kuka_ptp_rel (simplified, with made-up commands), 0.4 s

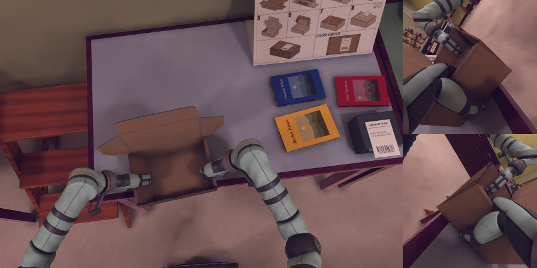R joints 46 23 -17 87 101 -105 -34, 530 -82 18, 14 10 -99, -16 98 8, 3, tips 13 29 103, 18 45 105, 3 45 105. L joints 40 44 -24 102 101 -82 -24, 509 148 28, 14 -8 -99, -13 99 -10, 45, tips 13 -18 104, 17 -75 105, 3 -75 105. Torso joints 177. Base. Camera 310 -72 1084, 31 1 -95, -6 -100 -3

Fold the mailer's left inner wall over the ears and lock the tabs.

R: GRIP(0.0)
L: PTP_REL {A1 -1.17, A2 0.51, A3 0.66, A4 0.86, A5 -0.94, A6 0.65, A7 -1.18}
L: GRIP(40.8)
L: SET_thumb({thumb_x 0.1, thumb_y -2.8, thumb_z 0.0})
